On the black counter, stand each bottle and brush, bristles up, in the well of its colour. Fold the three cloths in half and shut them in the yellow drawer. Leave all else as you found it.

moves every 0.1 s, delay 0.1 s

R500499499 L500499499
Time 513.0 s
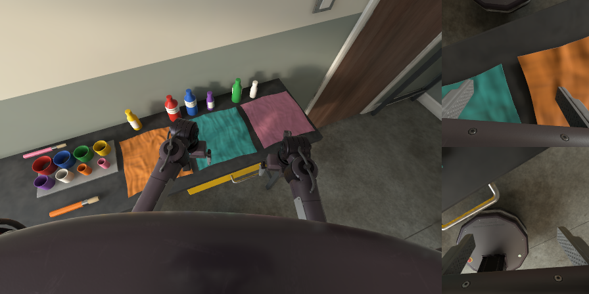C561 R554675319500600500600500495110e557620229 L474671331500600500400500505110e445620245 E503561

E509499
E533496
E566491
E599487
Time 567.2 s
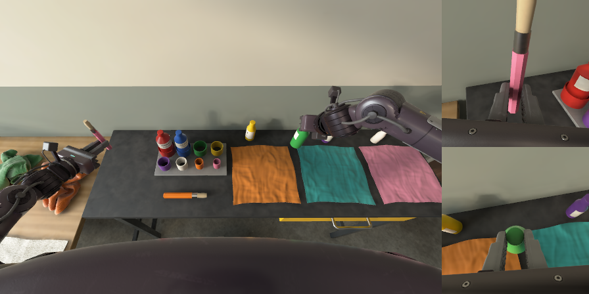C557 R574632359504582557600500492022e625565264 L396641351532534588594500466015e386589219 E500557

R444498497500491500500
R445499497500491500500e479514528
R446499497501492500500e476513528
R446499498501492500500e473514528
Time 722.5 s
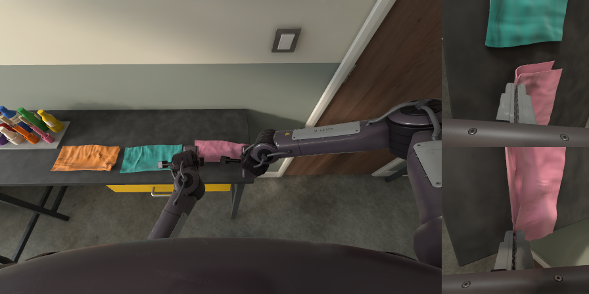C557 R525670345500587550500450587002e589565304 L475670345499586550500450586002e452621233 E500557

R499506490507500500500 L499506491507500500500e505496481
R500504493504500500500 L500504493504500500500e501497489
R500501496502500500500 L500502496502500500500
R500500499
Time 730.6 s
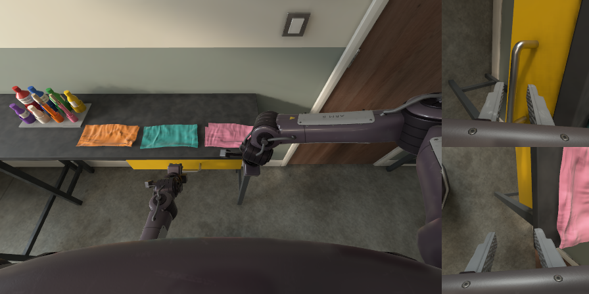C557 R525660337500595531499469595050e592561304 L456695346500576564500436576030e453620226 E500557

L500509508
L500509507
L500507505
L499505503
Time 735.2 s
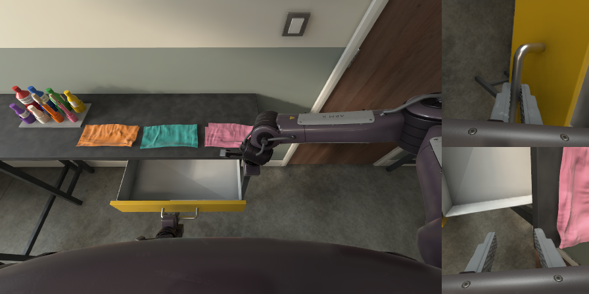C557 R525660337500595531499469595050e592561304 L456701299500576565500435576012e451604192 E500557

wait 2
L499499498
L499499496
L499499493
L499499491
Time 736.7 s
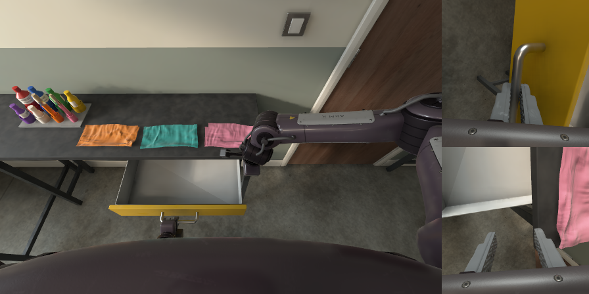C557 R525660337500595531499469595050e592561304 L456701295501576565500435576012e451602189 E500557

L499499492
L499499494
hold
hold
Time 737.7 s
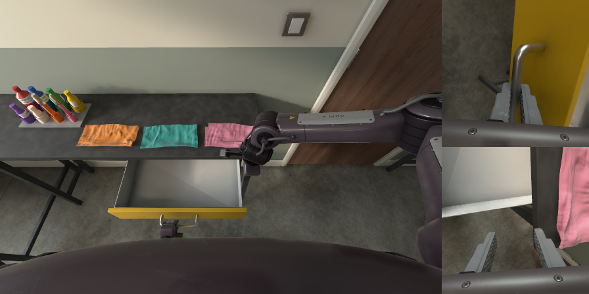C557 R525660337500595531499469595050e592561304 L456700291501576565500435576012e452600187 E500557

L499499494
hold
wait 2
L499499497
L499499495
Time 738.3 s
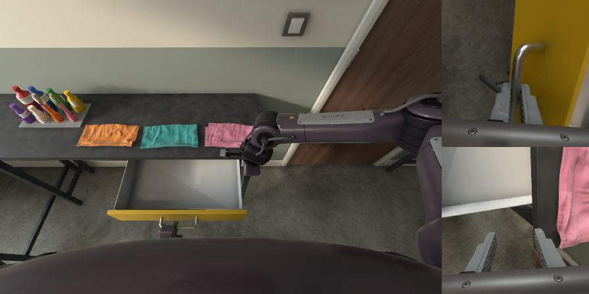C557 R525660337500595531499469595050e592561304 L456700290501576565500435576012e452599186 E500557

L499499493
L499499492
L499499493
L499499492
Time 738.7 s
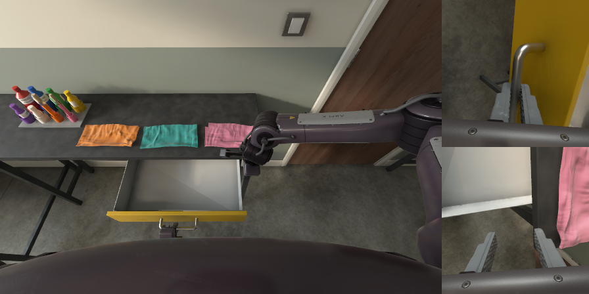C557 R525660337500595531499469595050e592561304 L456700289501576565500435576012e451598185 E500557

hold
hold
L499499497
L499499501499500501516
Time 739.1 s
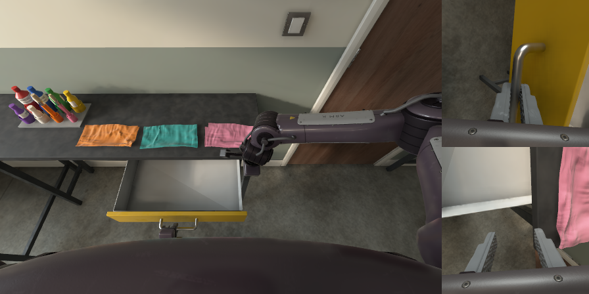C557 R525660337500595531499469595050e592561303 L456700288501576565500435576012e451598185 E500557

L499499502
hold
hold
hold
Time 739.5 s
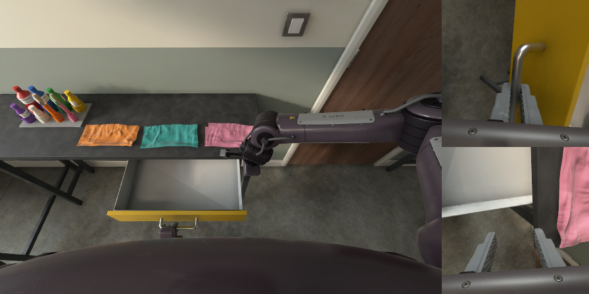C557 R525660338500595531499469595050e592561304 L456701290500577564500436577012e451599187 E500557

hold
hold
hold
hold
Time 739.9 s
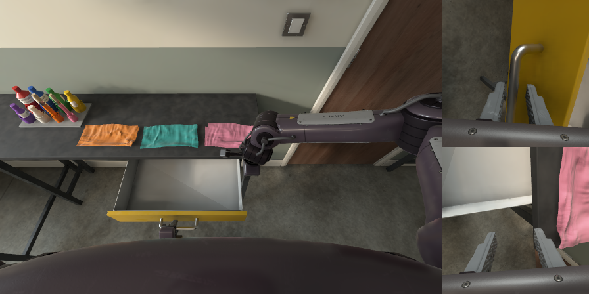C557 R525660337500595531499469595050e592561304 L456700290500577564500436577028e452599186 E500557

hold
L500501499
hold
hold
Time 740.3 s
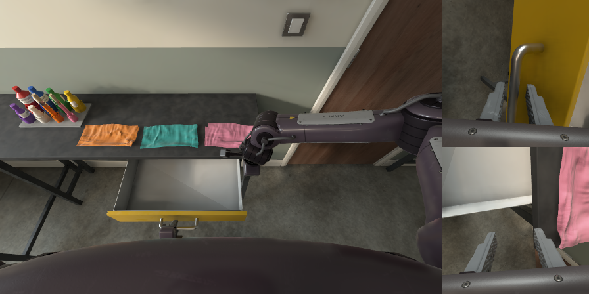C557 R525660337500595531499469595050e592561304 L456701290500577564500436577028e452599186 E500557

hold
R502500503499500500500 L500495496
R504501508498500500497 L500490492
R506502513497500500500 L500483489
R507504517496500500500 L501475490500500500503
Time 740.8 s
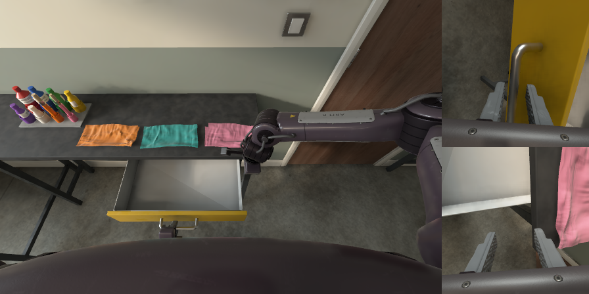C557 R526660339500596529499471596050e592561304 L456699288500577564500436577028e452597185 E500557

R507504519496500500497 L502464499e503483487
R508504518496500500495 L503457511500500500505e506486490
R508504518495501500500 L505457521499500500500e509495498
R508504519495501500500 L509462528497500500500e510507507
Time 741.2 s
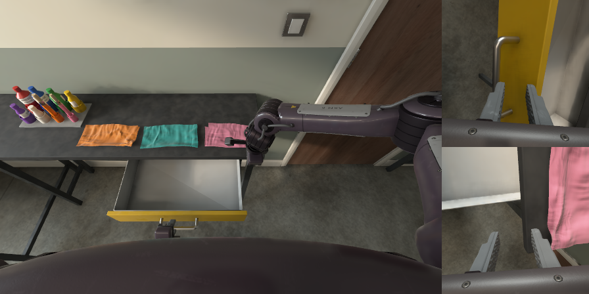C557 R529662347500597523499477597042e590561305 L457684288500577564500436577028e453590179 E500557

R508504519496500500500 L514474536493500500500e504526521
R508504518496500500495 L518485540489500500500e504540537
R508504518496500500500 L520490542488500500500e497547551
R508504518496500500500 L521492542488500500500e485549564
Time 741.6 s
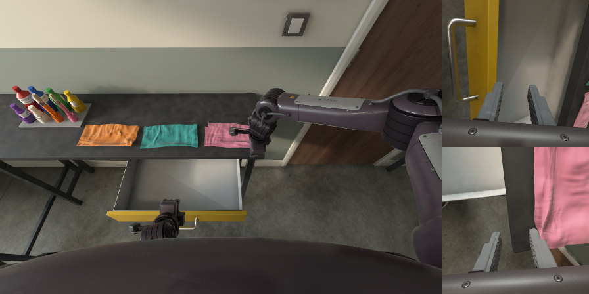C557 R533664356500599516500484599037e586561307 L463672303500583556500444583033e455599188 E500557

R508504518495500500500 L520493541487500500500e486545574
R506504516495500500500 L518492539488500500500e491534577
R504502510 L511494524493500500500e481519554
R502500502500500499497 L503497507e469508525
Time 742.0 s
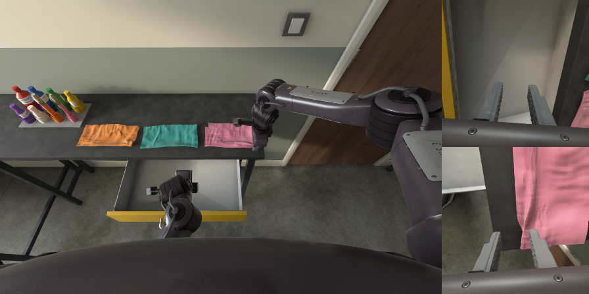C557 R536666363499600510500490600037e580562308 L471669319500591542501458591033e450618217 E500557

Le466503510
Le469500508
L499499499500500499500e473498507
Le477498507
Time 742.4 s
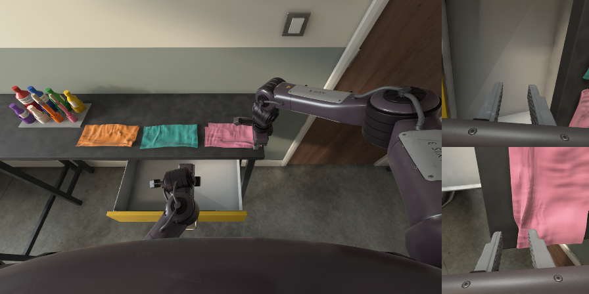C557 R537667364500600508500492600034e579562309 L473668323500593538501462593033e436619225 E500557

Le480498506
Le482497506
Le484496506
Le486496506
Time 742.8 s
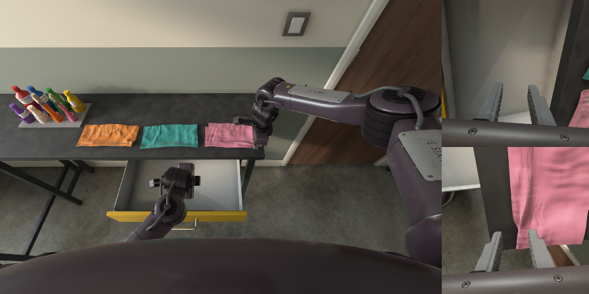C557 R537667364500600508500492600034e579562308 L473668323500593538500462593033e425618227 E500557

Le488497506
R501502501499500500500 L505498509497500500500
R502505505498500500500 L513495527492500500500
R503507507 L519494540489500500500
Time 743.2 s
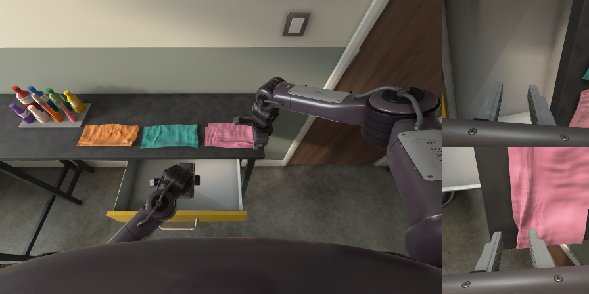C557 R537667365500600508500492600034e579563309 L473668324500593537501463593033e421617232 E500557

R503506505 L521494544488500500500
R502504502 L520496544489500500500
R500503500500500500500 L518497543492500500500
R499504499 L516499544493500499500
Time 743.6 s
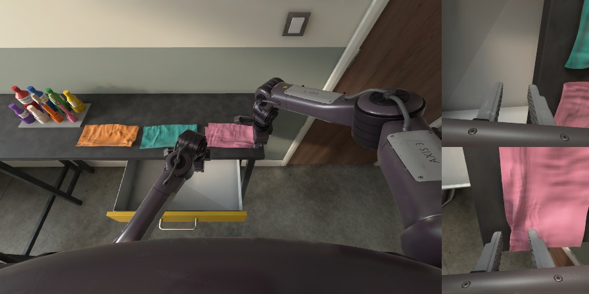C557 R538670367500600506500494600034e575564309 L481666343500598520501480598033e442620250 E500557

R500504499 L515502545493500499500
R500504499 L514505539494500500500
R500505499 L510508530496500500500
R500505499 L505510519498500500500
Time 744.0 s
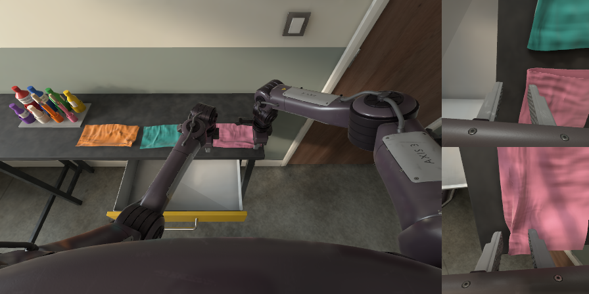C557 R538672367500600506500494600034e574566309 L489668362500600508501492600033e456612273 E500557

R499504499 L501511508
R499504498 L499511502
R500504498 L498512500
R501505499 L499510500
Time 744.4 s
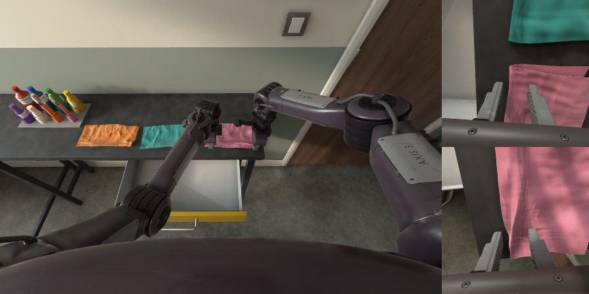C557 R538675368500600506500494600034e572567308 L490673368500600506501494600033e458607280 E500557

R500503499 L499507500
R500501498 L499504500
hold
hold
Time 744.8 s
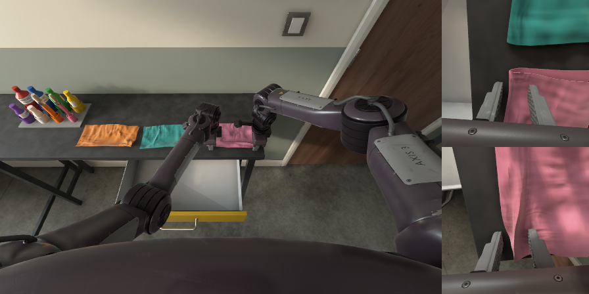C557 R538676368500600506500494600033e571568309 L490676369500600506501494600033e459606281 E500557

R500502499500500500496 L499502499500500500496
R500502500500500500492 L499502498500500500493
R500502501
R500501502500500500488
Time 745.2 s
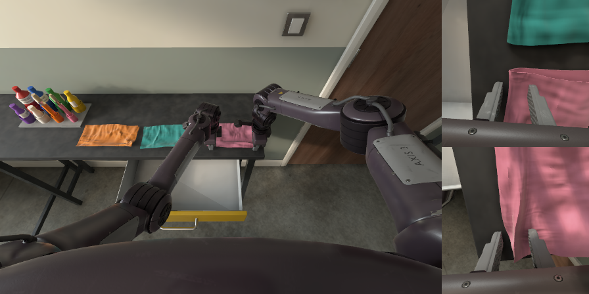C557 R538676369500600506500494600034e571568309 L490676369500600506501494600033e459606282 E500557

R500501502 L499501499500500500490
R500501500500500500497 L499501499500500500492
R500501501
R500501500500500500496 L499501498500500500496
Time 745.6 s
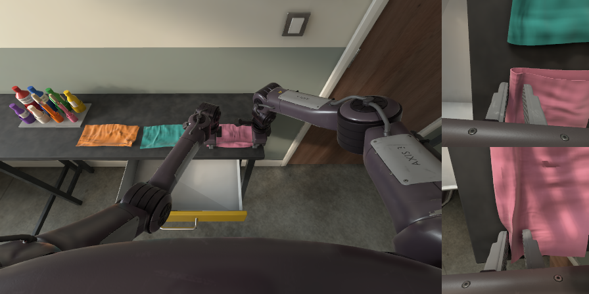C557 R538676370500600506500494600018e570568309 L490676369500600506501494600019e459606281 E500557

R500501501
R500501500500500500496 L499501498500500500495
R500502501
R500502500500500500497 L498502499500499500497
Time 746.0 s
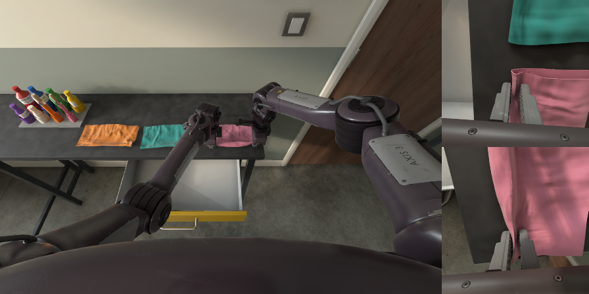C557 R538676371500600506500494600011e569569309 L491676369500600506501494600012e459606281 E500557

R500502501
L498501498500500500495
R500502501
R500502502500500500495
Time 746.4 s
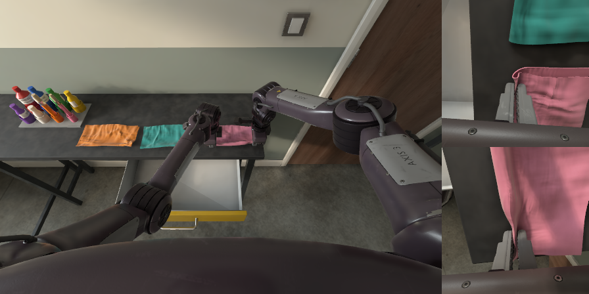C557 R538676371500600506500494600006e567569310 L491676369500600506500494600002e459607281 E500557

hold
hold
hold
R500498500500500500500 L499498499
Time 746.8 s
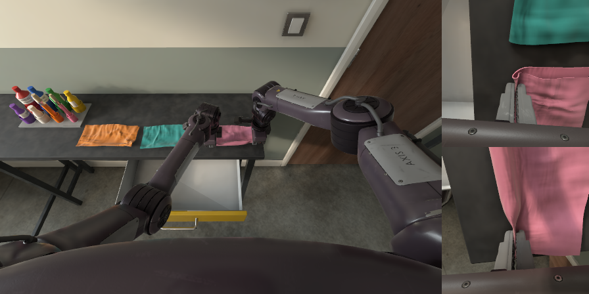C557 R538676372500600506500494600003e567569310 L491676369500600507501493600002e459607281 E500557

R500493501499500500500 L498493500499500500500
R500486502498500500500 L498486501498500500500
R499481501498500500500 L499481501497500500500
R499479499498500500500 L500480500497500500500
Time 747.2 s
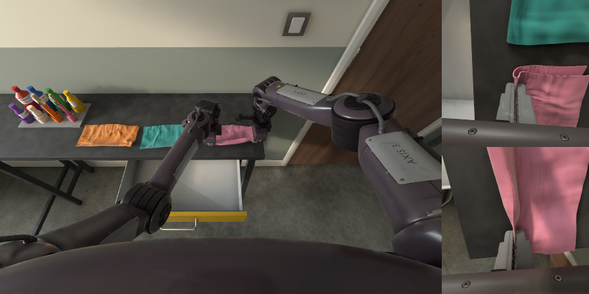C557 R538672372500600504500496600003e566567309 L490672369500600504500496600002e459606280 E500557

R499479498497500500500 L499479500498500500500
R499478497 L498479499498500500500
R497477496 L497479499
R497478494499500499500 L496478498
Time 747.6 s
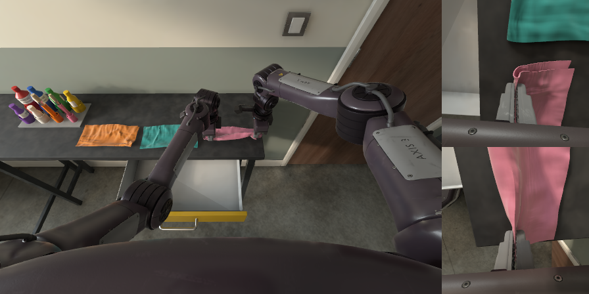C557 R538663372499600501500499600003e567563311 L490664369500600501500499600002e460605282 E500557

R496477493 L495477496
R495477491 L494477495
R494477490e506486500 L493477495
R493479489 L492478494
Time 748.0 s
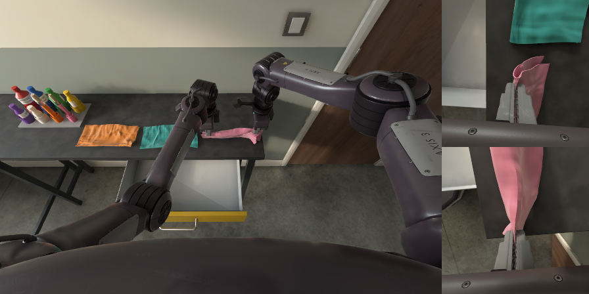C557 R536654370500600500500500600003e572557311 L488654368500600501500499600002e459606281 E500557

R491480488 L490480492
R487485486e500490500 L486485488
R485489484e498489501 L483490486
R483494483e496494501 L482494485
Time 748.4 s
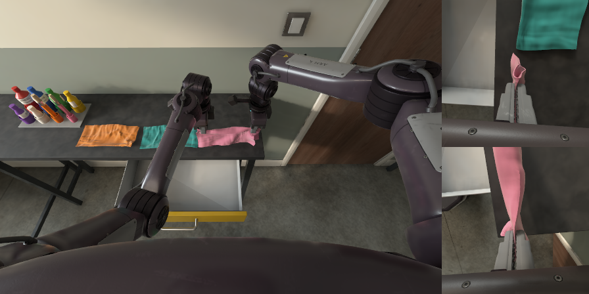C557 R531646365500600500500500600003e575552311 L483646364500600501501499600002e457608279 E500557

R482498483e495501501 L482498484
R481500483e494501500 L482500483
R482501483e492499502 L482502483
R482500483e491495502 L482501484
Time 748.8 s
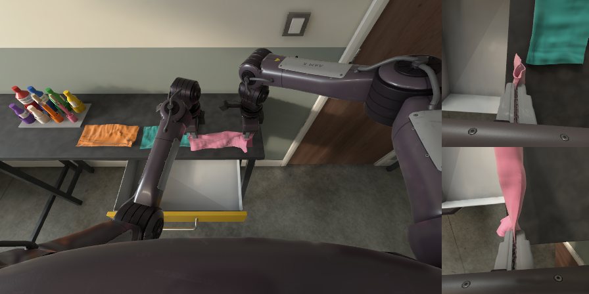C557 R523646358500600500500500600003e575550311 L476646358500600501500499600002e454612272 E500557

R482500483e490497503 L481501484
R482500483e491501502 L482500484
R482500483e491504502 L482500483
R482500483e490503502 L482501483
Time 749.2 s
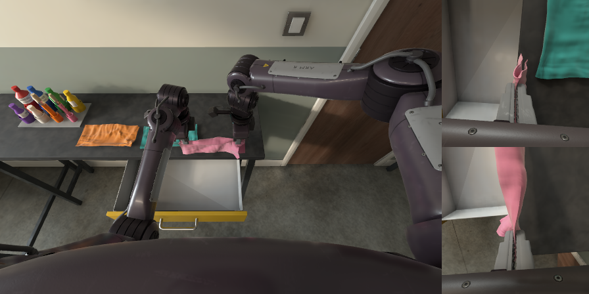C557 R516646351500600500500500600003e572548312 L468646351500600501500499600002e452615266 E500557

R483500484 L483501485
R487501487 L486501487
R491500491 L491500491499500501500
R496500495 L496500495
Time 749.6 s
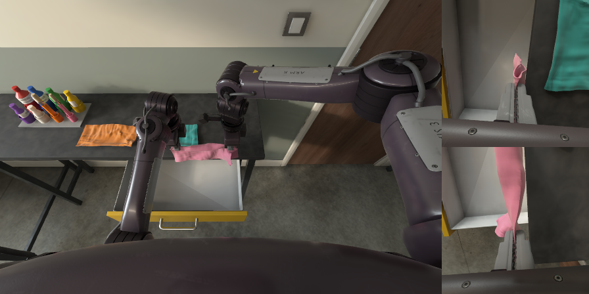C557 R509646346500600500500500600003e569549313 L461646346500600500500500600002e450618260 E500557

R499500498
hold
hold
hold
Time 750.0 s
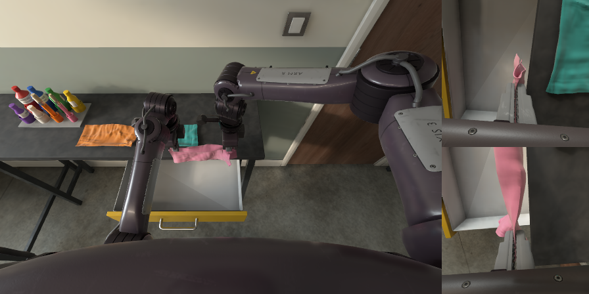C557 R508646345500600500500500600003e568550312 L460647345500600500500500600002e449618259 E500557

L500499499
R501499498
hold
hold
